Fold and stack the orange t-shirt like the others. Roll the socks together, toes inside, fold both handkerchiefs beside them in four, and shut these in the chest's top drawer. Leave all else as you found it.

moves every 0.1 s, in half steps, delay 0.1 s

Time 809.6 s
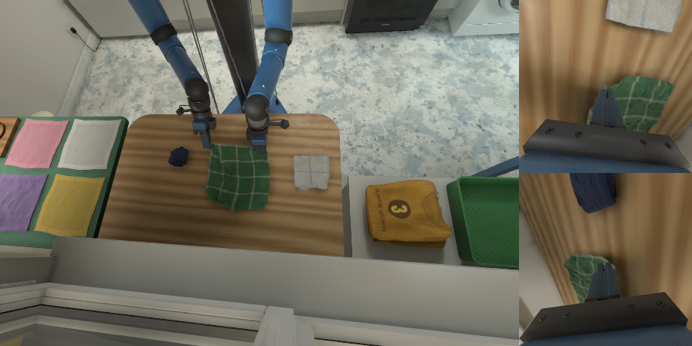C570 R426706352490586449505551586002e391658450 L481708344498598482493482402002e501658432

R503532532505498504500 L501528524517500498500
R501528529505498504500 L501526520520500499500
R498526523504498507500 L502522517520500499500
R499524521 L500516513518500500500
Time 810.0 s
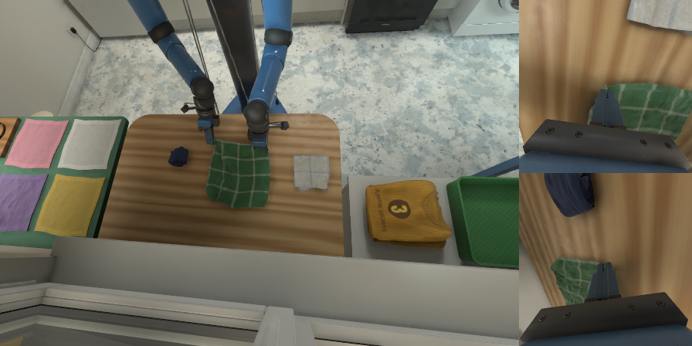C570 R426713359487587452503549587002e389657453 L482714350500600495492495400002e501658430

R500518518503500505500 L501514511515500499500
R500512513 L502512508511500499500
R500510509503500501500 L501508506506500499500
R501506506
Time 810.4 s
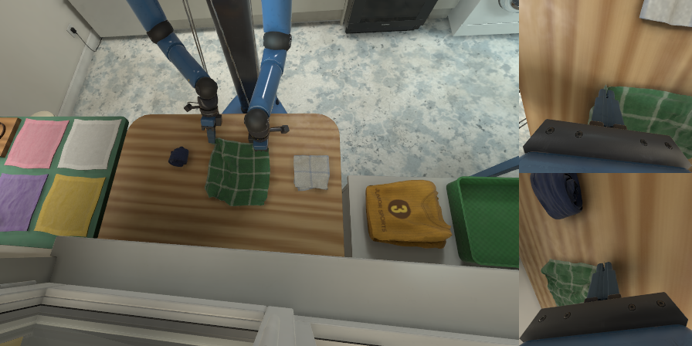C570 R426718363484587454501547588002e388657453 L482718352501600506493506400002e500657426

hold
hold
hold
L500502500
R500500500 L500504500498500501500
